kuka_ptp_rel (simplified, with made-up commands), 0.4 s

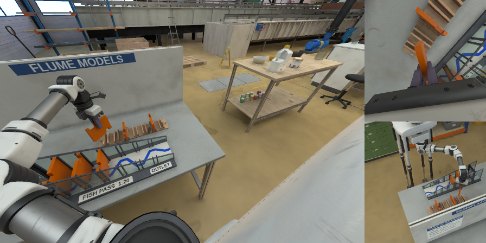R joints -48 99 85 73 83 97 22, 843 115 160, 1 0 -100, -74 -67 -1, 11. Torso joints 643. Base. Camera 243 -41 591, 65 -36 -67, -49 -87 0

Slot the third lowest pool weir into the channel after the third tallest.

PTP_REL {A1 -4.91, A2 0.90, A3 -3.72, A4 10.10, A5 -1.86, A6 2.61, A7 30.46}
GRIP(0.0)
